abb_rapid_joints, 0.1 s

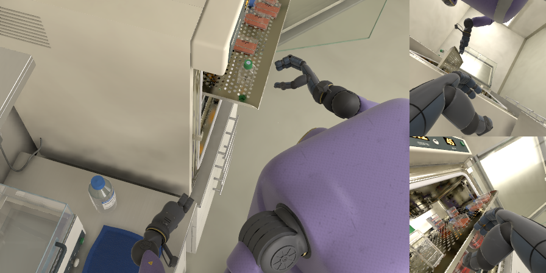R joints 19 28 -44 130 -13 -62 124, 455 -73 1298, 55 78 -31, 82 -58 0, 49, tips 17 8 106, 26 73 106, 7 73 106. L joints -31 49 2 105 -55 40 67, 308 322 1077, 47 -32 -82, -31 81 -50, 50, tips 17 -8 105, 26 -73 106, 7 -73 106. Torso joints 628. Camera -178 545 2505, 41 -25 -88, -47 -88 3
T_ROB_R: MoveAbsJ [19.5,27.7,-44.4,130.2,-13.2,-61.9,124.2], vmax, fine, tool0;
T_ROB_R: g_MoveTo 49.5;
T_ROB_R: Set_thumb [16.8,7.7,105.7];
T_ROB_R: Set_index [26.3,72.8,106.5];
T_ROB_R: Set_middle [7.2,72.8,106.5];
T_ROB_L: MoveAbsJ [-30.7,49.4,2.4,104.8,-54.9,40.1,67.3], vmax, fine, tool0;
T_ROB_L: g_MoveTo 49.6;
T_ROB_L: Set_thumb [16.7,-7.6,105.4];
T_ROB_L: Set_index [26.3,-72.8,106.5];
T_ROB_L: Set_middle [7.2,-72.8,106.5];
Set_torso [627.5];

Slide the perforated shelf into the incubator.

T_ROB_R: MoveAbsJ [21.5,24.9,-45.0,126.8,-13.3,-61.7,123.5], vmax, fine, tool0;
T_ROB_R: g_MoveTo 49.9;
T_ROB_R: Set_thumb [16.9,7.5,105.7];
T_ROB_R: Set_index [26.3,72.2,106.4];
T_ROB_R: Set_middle [7.2,72.2,106.4];
T_ROB_L: MoveAbsJ [-30.6,49.4,2.4,104.7,-54.8,40.2,67.3], vmax, fine, tool0;
T_ROB_L: g_MoveTo 50.3;
T_ROB_L: Set_thumb [16.8,-6.9,105.4];
T_ROB_L: Set_index [26.3,-73.0,106.5];
T_ROB_L: Set_middle [7.2,-73.0,106.5];
